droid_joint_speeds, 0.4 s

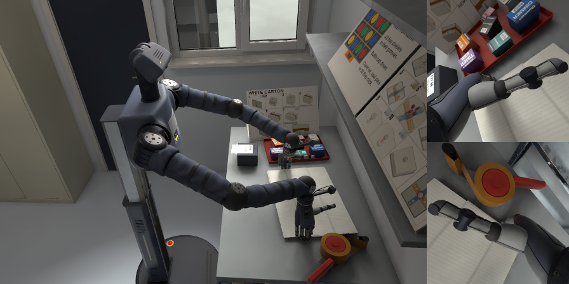R joints 67 25 -83 53 68 -78 118, 641 -214 42, -1 49 -87, 4 -87 -49, 89, tips 122 4 33, 21 109 123, 5 107 125, -13 107 121, -29 103 103. L joints 70 7 -92 40 65 -83 131, 646 126 34, 2 -33 -95, 4 -94 33, 91, tips 122 -4 33, 22 -109 123, 5 -110 124, -13 -107 122, -29 -103 103. Torso joints 827. Base. Camera 353 -1091 1095, -6 82 -57, 100 2 -8

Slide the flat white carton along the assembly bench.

[-0.05, 0.22, -0.07, 0.45, -0.01, -0.01, 0.19, 0.10, 0.000, 0.000, 0.000, -0.001, -0.003, 0.003, 0.000, 0.000, 0.000, 0.000, 0.000, 0.000, 0.000, 0.000, 0.000, -0.05, 0.28, 0.00, 0.65, -0.06, -0.12, 0.38, 0.21, 0.000, 0.000, 0.000, 0.000, 0.000, 0.000, -0.001, 0.003, 0.000, 0.000, 0.000, 0.000, 0.000, 0.000, 0.000, 0.004, 0.000, 0.000, 0.000]
